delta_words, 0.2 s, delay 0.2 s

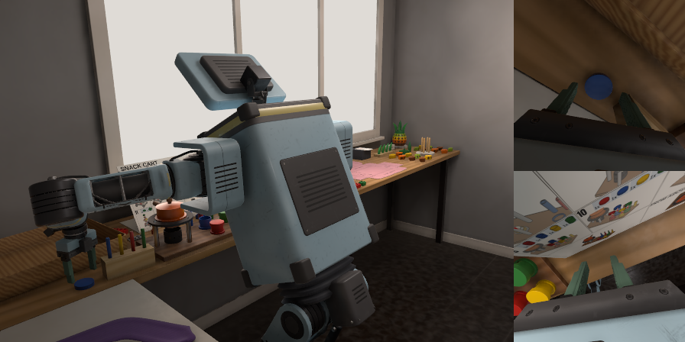R 18 483 1655, 0 100 0, 87 0 50, 40. L -555 540 1073, 1 100 1, 37 -1 93, 76. Base. Camera 584, -1 22 97, 100 4 0

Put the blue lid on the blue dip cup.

R right 0 L right 2 down 30 B500500500
